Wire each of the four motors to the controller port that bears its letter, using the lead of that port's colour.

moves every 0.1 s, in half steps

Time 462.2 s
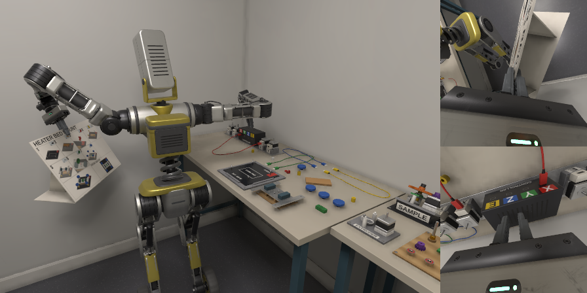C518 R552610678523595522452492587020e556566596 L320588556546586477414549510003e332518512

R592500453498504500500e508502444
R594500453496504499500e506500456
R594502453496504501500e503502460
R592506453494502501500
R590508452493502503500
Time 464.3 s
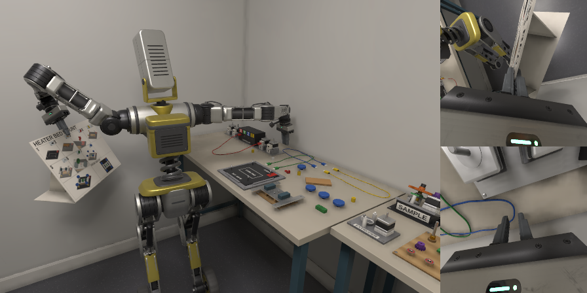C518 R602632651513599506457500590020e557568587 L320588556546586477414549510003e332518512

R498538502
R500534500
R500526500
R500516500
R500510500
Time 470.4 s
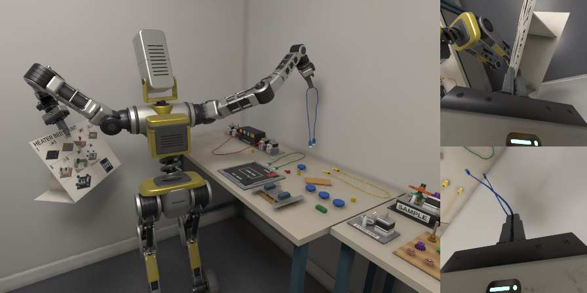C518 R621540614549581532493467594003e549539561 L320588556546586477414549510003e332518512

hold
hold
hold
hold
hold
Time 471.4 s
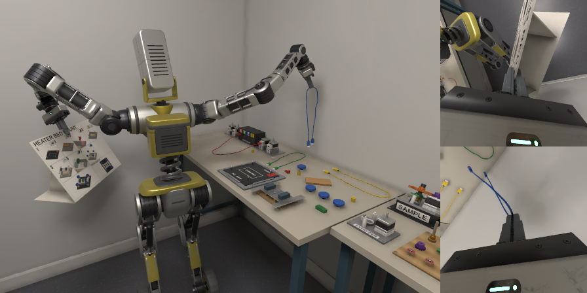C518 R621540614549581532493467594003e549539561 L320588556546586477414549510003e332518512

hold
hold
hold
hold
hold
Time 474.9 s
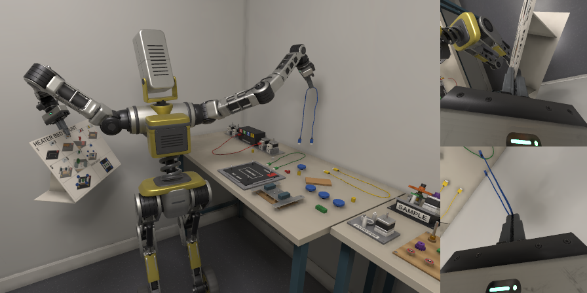C518 R621540614549581532493467594003e549539561 L320588556546586477414549510003e332518512

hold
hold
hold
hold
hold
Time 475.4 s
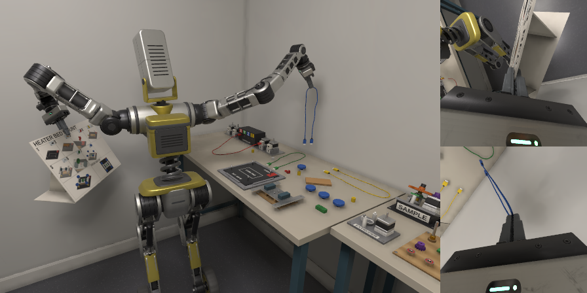C518 R621540614549581532493467594003e549539561 L320588556546586477414549510003e332518512

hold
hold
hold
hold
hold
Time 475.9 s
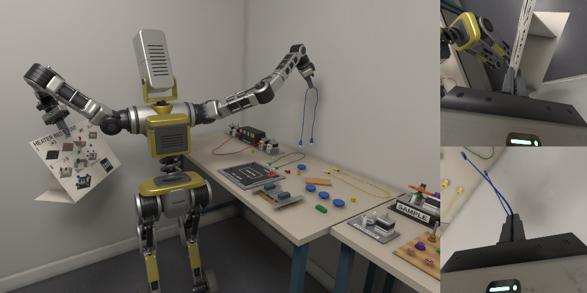C518 R621540614549581532493467594003e549539561 L320588556546586477414549510003e332518512

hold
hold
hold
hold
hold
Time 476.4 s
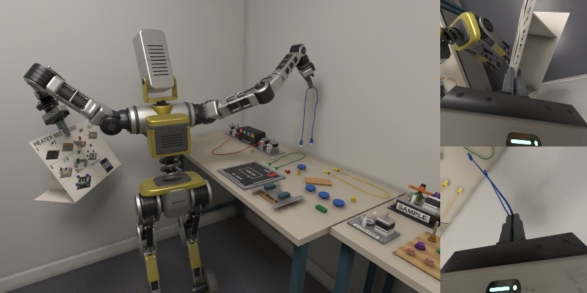C518 R621540614549581532493467594003e549539561 L320588556546586477414549510003e332518512

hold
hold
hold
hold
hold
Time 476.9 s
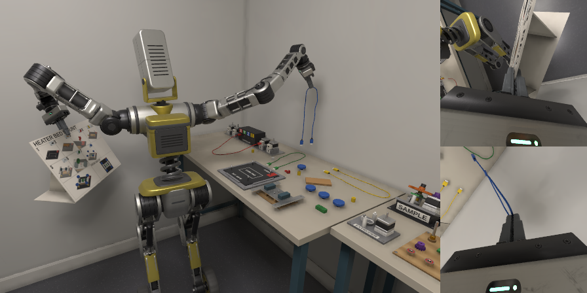C518 R621540614549581532493467594003e549539561 L320588556546586477414549510003e332518512

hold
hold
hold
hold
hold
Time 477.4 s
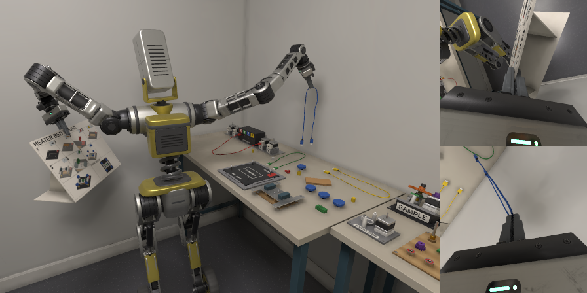C518 R621540614549581532493467594003e549539561 L320588556546586477414549510003e332518512

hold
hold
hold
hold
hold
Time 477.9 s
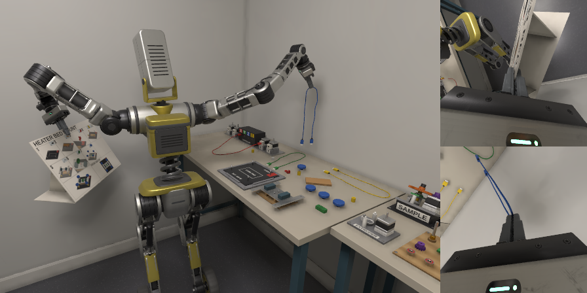C518 R621540614549581532493467594003e549539561 L320588556546586477414549510003e332518512

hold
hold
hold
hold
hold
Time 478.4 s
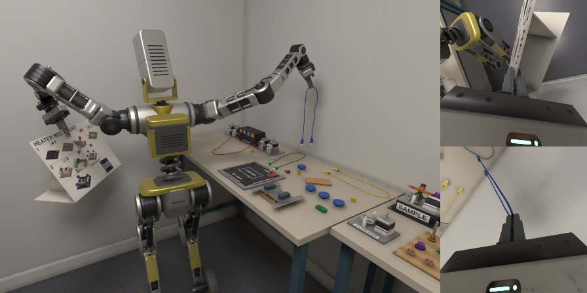C518 R621540614549581532493467594003e549539561 L320588556546586477414549510003e332518512

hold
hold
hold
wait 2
R493500496499500496500
R481500494496500491500
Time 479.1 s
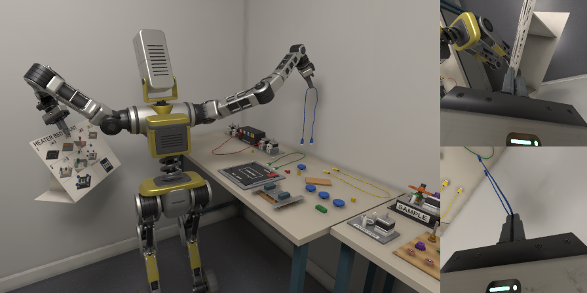C518 R620540614550581532493468594003e549540560 L320588557546586477414549510003e332518512

R468500489495498487500e496526462
R455502488494496482500e500544461
R443502488491496476500e501554459
R431502487490494473500e501558466
R416502490488492471500e507570479
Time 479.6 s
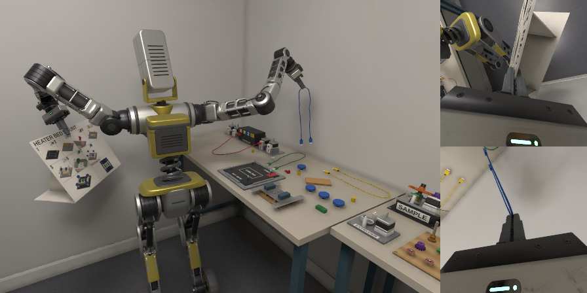C518 R607540611564572528484477596003e548551550 L320588556546586477414549510003e332518512

R408502492486490468500e502562480
R402502499486486468500e495540478
R397502504488482473500e490520479
R394502516489478477500
R396502526490474481500
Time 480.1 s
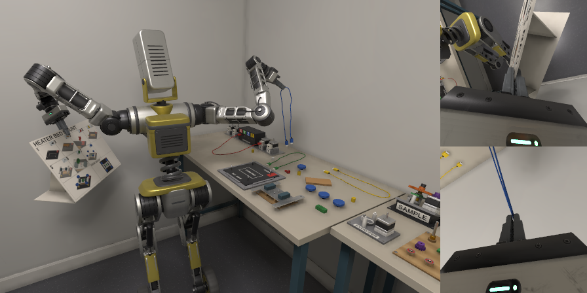C518 R580540611578555531467494594003e547562544 L320588556546586477414549510003e332518512

R397502539493470486500
R401502550496464489500
R408502558498462491500e519496535
R417502562501462496500e522496548
R422500567503462497500e516488538
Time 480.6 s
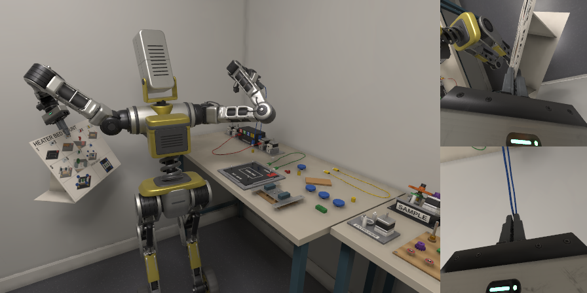C518 R555540624570548553440501580003e550560551 L320588556546586477414549510003e332518512

R423500569505462497500e513486534
R423500571505462495500
R426500574507462495500
R428500578507462495500
R427500582507462495500
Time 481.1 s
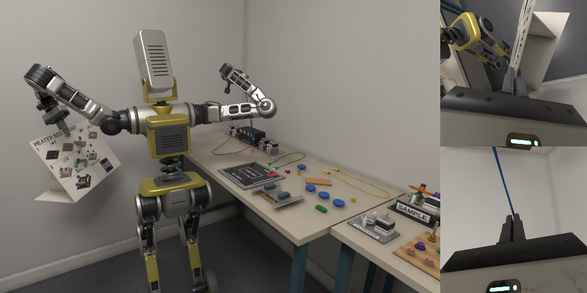C518 R535540643550542576416501555003e554557563 L320588556546586477414549510003e332518512

R427500588509462496500
R431500591511464496500
R434498594511464498500
R438500595510464500500e502510574
R440502597512466501500
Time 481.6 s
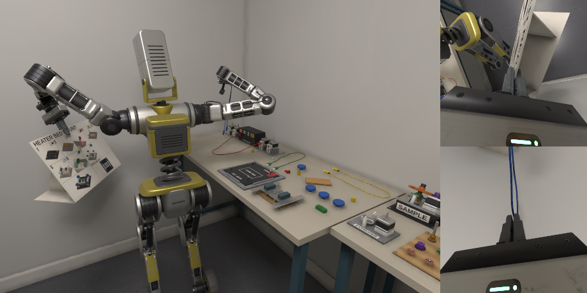C518 R517541668522534592403500524003e557557582 L320588556546586477414549510003e332518512

R444502598513468499500
R446508597511470496500
R446514595508474493500
R449526593502476490500
R456538589495480485500
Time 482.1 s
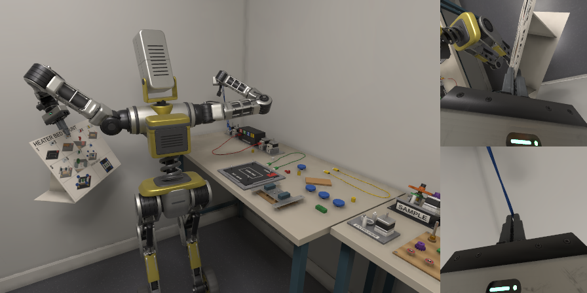C518 R501544694498527596400503497003e555560601 L320588556546586477414549510003e332518512

R468548571486488479500
R479554549477496474500
R483556529473500476500
R484556515470500479500
R475554503467496483500e465520556
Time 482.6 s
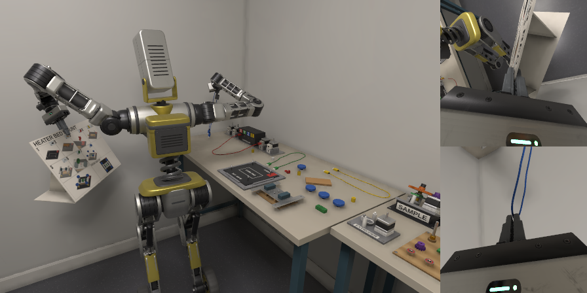C518 R495558706500547589403521489003e546568621 L320588557546586477414549510003e332518512

R461550491466492486500e464514552
R444546475467488493500e465510548
R432540463467484499500
R420534452470482506500
R414536446471480510500
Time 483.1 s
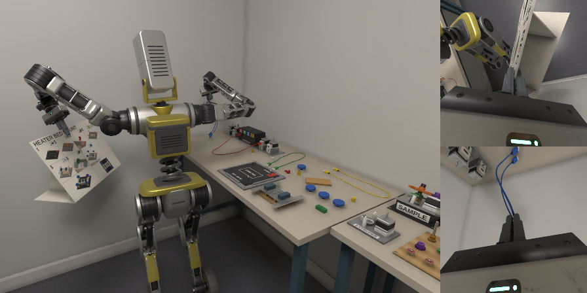C518 R479570699493571570407520470003e537571633 L320588556546586477414549510003e332518512

R412546446475482511500
R415554447476486509500
R421564450478488505500
R426570455481492502500
R431578458482496498500
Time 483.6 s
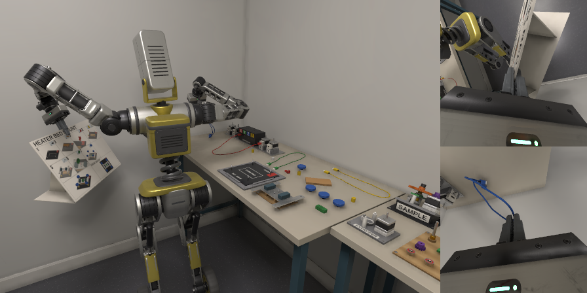C518 R457585685480583552410506456003e528576641 L320588556546586477414549510003e332518512

R437582462482498496500
R440586464484498497500
R446588468484498497500
R453592471484498497500
R460598477484498497500
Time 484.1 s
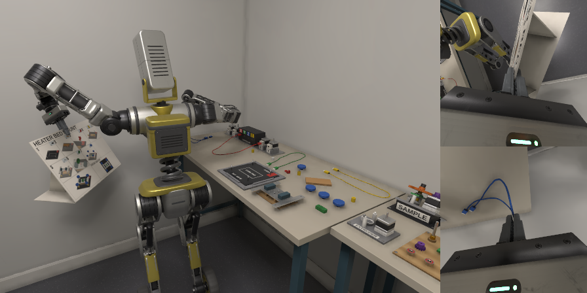C518 R441609676483591539411503454003e517585646 L320588556546586477414549510003e332518512

R467604483484498497500
R474602486484498497500
R486584491488500497500
R493562494494500499500
R497544497
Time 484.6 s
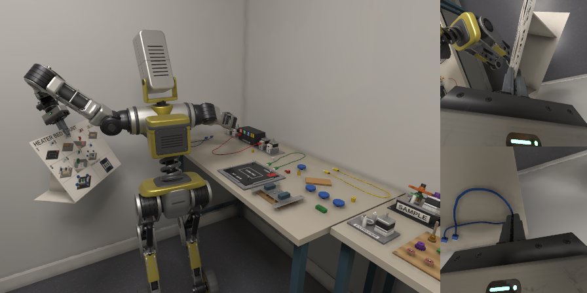C518 R435632673485595528412500453003e513594645 L320588556546586477414549510003e332518512

R497534497498500500500
R498524500
R500516500500500500515
R502508500500500500500
hold
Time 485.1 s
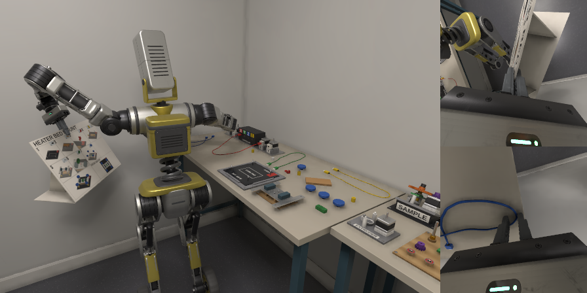C518 R435639673485595527412500453018e513597644 L320588556546586477414549510003e332518512

hold
hold
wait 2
R500474500500500500514
R503448503500502500500
R512424511500506500500
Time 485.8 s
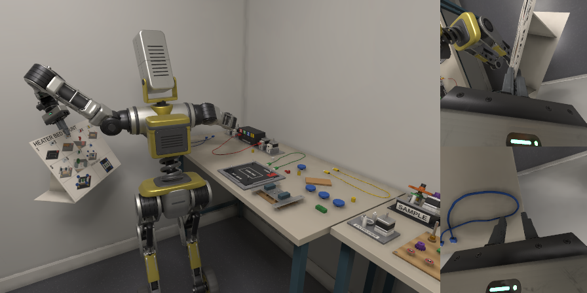C518 R435631673485595527411500454032e513594645 L320588556546586477414549510003e332518512

R522412521500512500500
R537416535502518502500e511470505
R553430548502526502500
R564448561502530502500
R571464569502532502503
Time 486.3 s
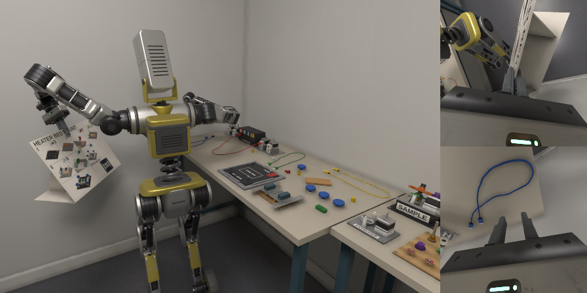C518 R448612685490595531404498474033e517586646 L320588556546586477414549510003e332518512

R574478572502532502500
R576488572500532500500
R576498572500532500500
R576506572500532500500
R579512571500532500500
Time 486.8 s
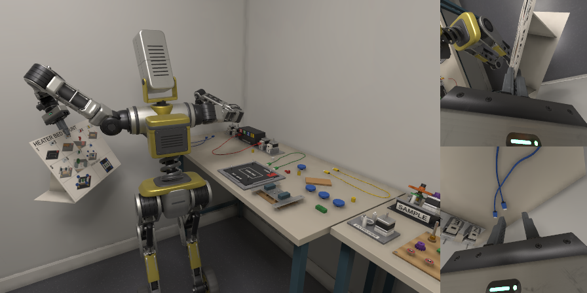C518 R469611705498595532400497504035e523583644 L320588556546586477414549510003e332518512

R575522570498534500500
R572538565497534497500
R563552557495530497500
R545558538497522497500
R526556522498512498500
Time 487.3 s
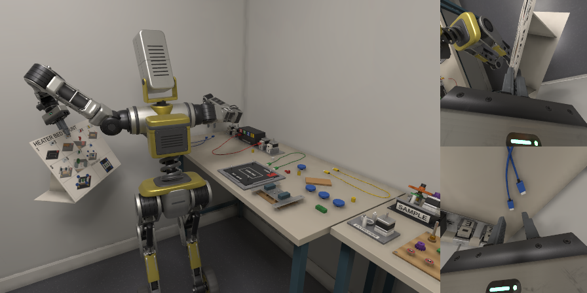C518 R485623719508596528404499529035e520584645 L320588557546586477414549510003e332518512

R510544510500506498500
R503530505
R502516500
hold
hold
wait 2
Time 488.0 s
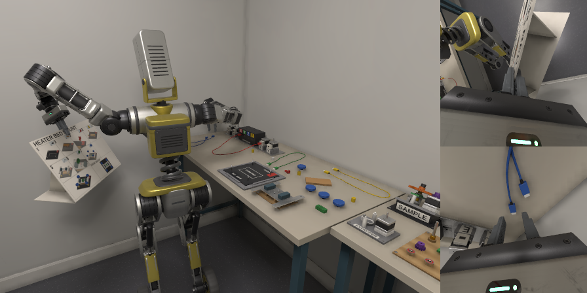C518 R486628720509596528405500531035e520586644 L320588556546586477414549510003e332518512

R500514502500504500493
R501530504500508500500
R501538504500508500500
R503536503500506500500
R502532500500504500500
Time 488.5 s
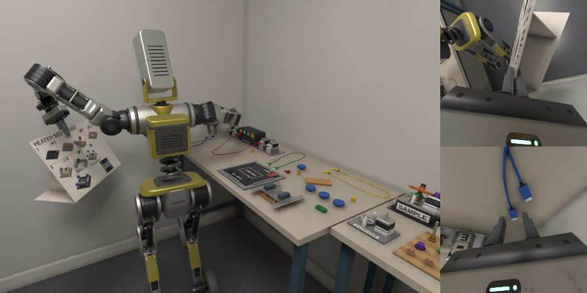C518 R487635721510596527407500536035e519588644 L320588556546586477414549510003e332518512

R500526500
R500516500
R500508500
hold
hold
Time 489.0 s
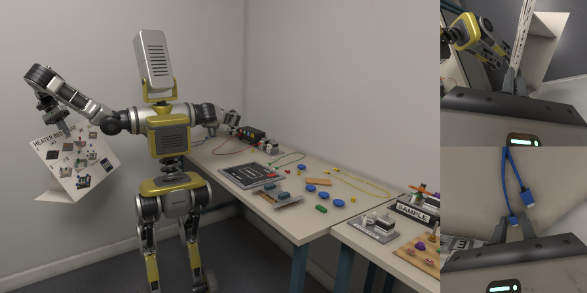C518 R487639721511596527407500537028e518590644 L320588556546586477414549510003e332518512

R500500500500500500472
hold
hold
hold
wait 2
R500482498
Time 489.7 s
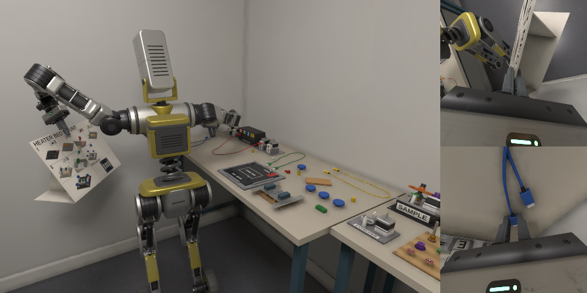C518 R487639720511596527407500537015e518590644 L320588556546586477414549510003e332518512

R501464494500502500500
R505446489502504500500
R513438480502506502500
R532434468503512505500
R549438455507518508500
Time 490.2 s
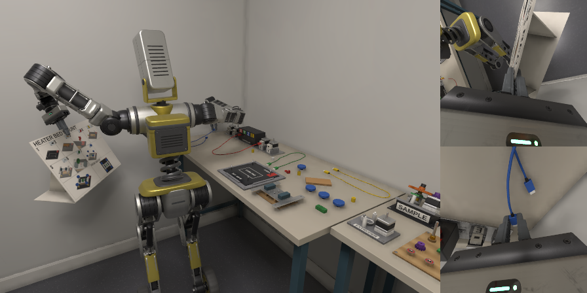C518 R491624715510595529410497543015e525585642 L320588557546586477414549510003e332518512

R563454444507524508500
R571470436505528505500
R571482430501532504500
R568490423497534503500
R567496418496534501500
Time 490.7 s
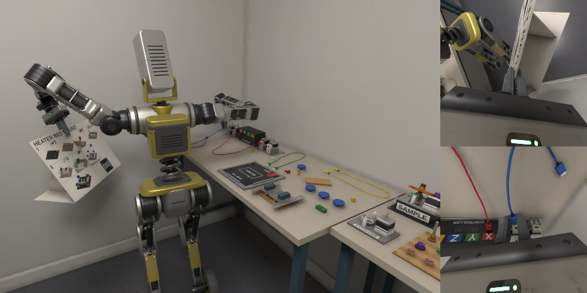C518 R509617696514595528426492566015e543575625 L320588556546586477414549510003e332518512

R565498416494532499500
R564500416493532496500
R561502417493532496500
R563516426493528496500
R564532440493522496500
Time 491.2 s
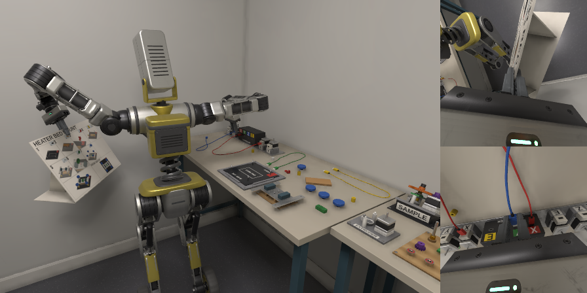C518 R526619675524596517447498585015e553559607 L320588556546586477414549510003e332518512

R554544469495514497500
R540546494498508500500
R525538506
R517526506500500500500
R507512504
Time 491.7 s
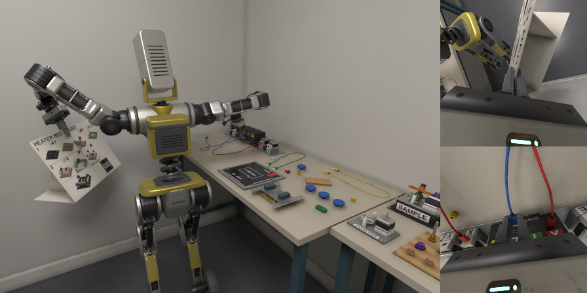C518 R535629673525596514451500587015e553556604 L320588556546586477414549510003e332518512

hold
hold
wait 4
R506500499
R513500497
R517500498
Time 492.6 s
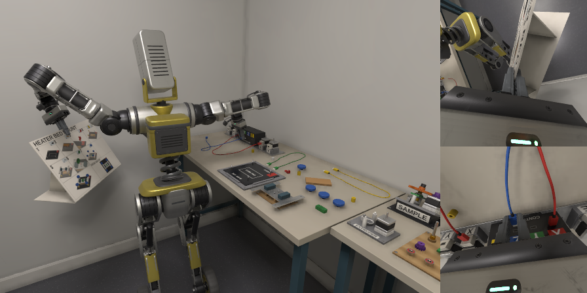C518 R536629673525596515451500587015e553555603 L320588556546586477414549510003e332518512

R516500501
R516500503
R515500505
R511500506
R509500506
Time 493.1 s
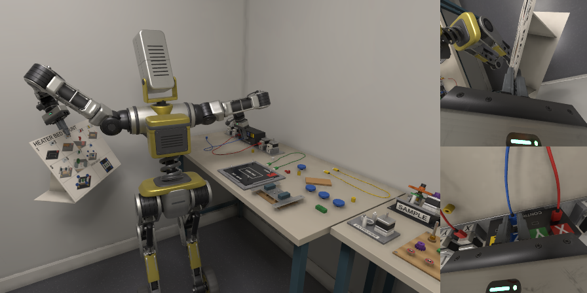C518 R540629674525596514451500587015e553555603 L320588556546586477414549510003e332518512

R507500504
R507498504
R509498504500502498500
R513496507
hold
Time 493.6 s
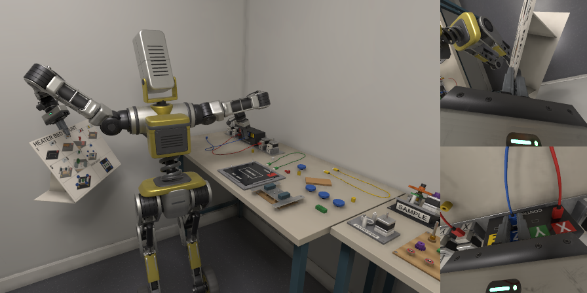C518 R542629675525596514451500587015e553555603 L320588556546586477414549510003e332518512

hold
hold
R509496504
R511496506
R513498507
R515498507
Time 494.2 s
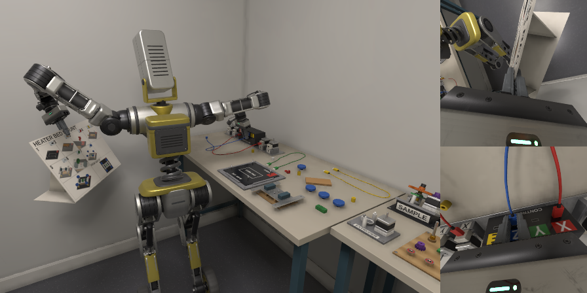C518 R542629675525596514451500587015e553555603 L320588556546586477414549510003e332518512

R513498507
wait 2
R507498504
R503498503
R500500500500500498500
R496500499
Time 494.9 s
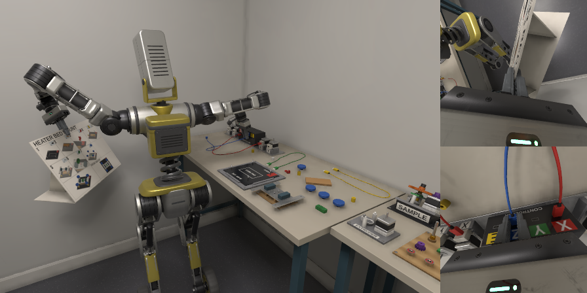C518 R543629676525596514451500587015e553555603 L320588557546586477414549510003e332518512

hold
hold
hold
R496500499500498502515
hold
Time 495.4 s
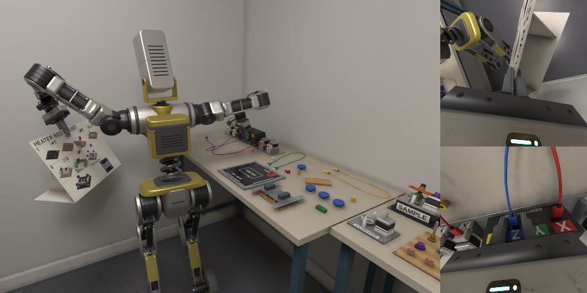C518 R542629676525596514451500587030e553555603 L320588556546586477414549510003e332518512

R498498500500500500500
R500500500
R498494498
R495480495
R487462493
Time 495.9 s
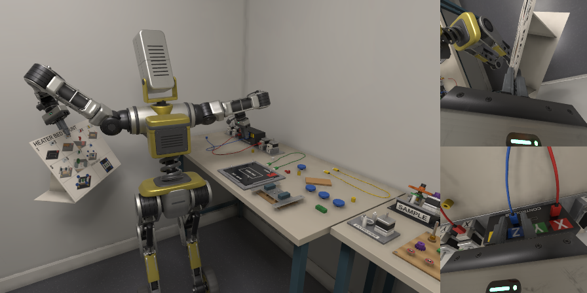C518 R541626675526596514451500587030e553555603 L320588556546586477414549510003e332518512

R480446489
R476442487500500500504
R478446487
R486464491
R493484494
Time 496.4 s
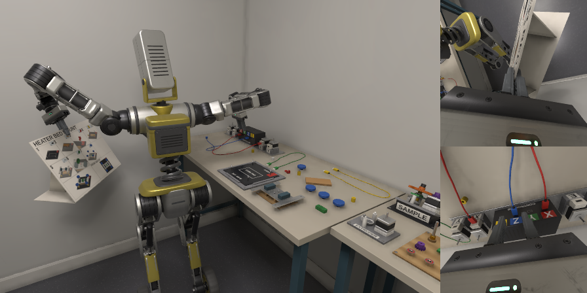C518 R536614672526596514451500587034e554552600 L320588556546586477414549510003e332518512

hold
hold
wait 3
R500502502500498500500
R492508508500494502500
R481516520499486504500e500524518
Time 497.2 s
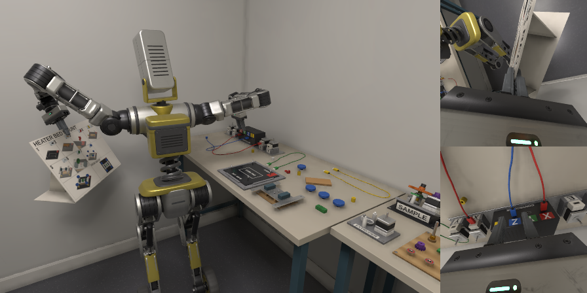C518 R535615673524596515448500586034e554553600 L320588556546586477414549510003e332518512

R466526535501474506500e497540532
R448532550502464509500e495550540
R429534562502454509500e486552554
R411532571505446507500e477552567
R397528576507440504500e468554573
